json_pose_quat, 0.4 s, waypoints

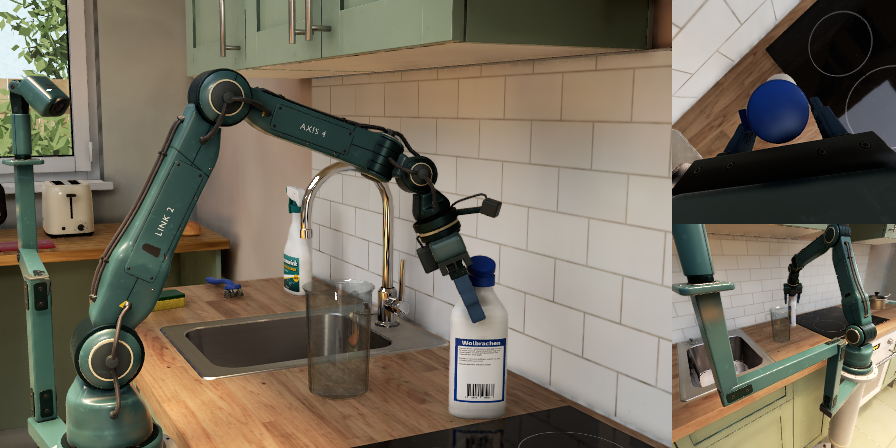R 511 -158 1081, 32 -25 -91, -60 -80 0, 70. Camera -323 -1019 1379, 55 82 -14, 83 -56 0
{"arm": {"position": [0.511, -0.158, 1.081], "rotation": [0.067, 0.928, -0.308, 0.197], "gripper": 0.070}}

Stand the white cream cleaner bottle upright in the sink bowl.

{"arm": {"position": [0.510, -0.155, 1.089], "rotation": [0.067, 0.929, -0.307, 0.197], "gripper": 0.042}}
